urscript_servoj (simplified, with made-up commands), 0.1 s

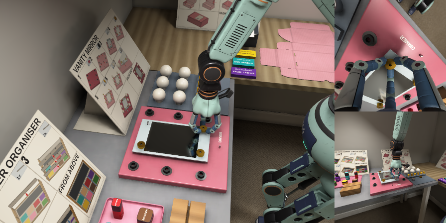R joints -7 31 118 -2 23 -91, 410 55 54, 1 0 -100, -18 98 0, 19, tips 0 -18 146, 15 9 146, -15 9 146. Torso joints 277. Base. Camera 407 822 841, 12 -72 -68, -99 -17 1
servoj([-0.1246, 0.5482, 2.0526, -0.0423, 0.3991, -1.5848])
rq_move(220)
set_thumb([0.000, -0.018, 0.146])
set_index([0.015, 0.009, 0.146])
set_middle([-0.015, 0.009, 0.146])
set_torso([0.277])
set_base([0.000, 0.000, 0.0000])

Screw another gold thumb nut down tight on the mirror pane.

servoj([-0.1262, 0.5497, 2.0499, -0.0494, 0.4028, -1.0995])
rq_move(247)
set_thumb([0.000, -0.003, 0.138])
set_index([-0.003, -0.001, 0.135])
set_middle([0.001, -0.002, 0.136])
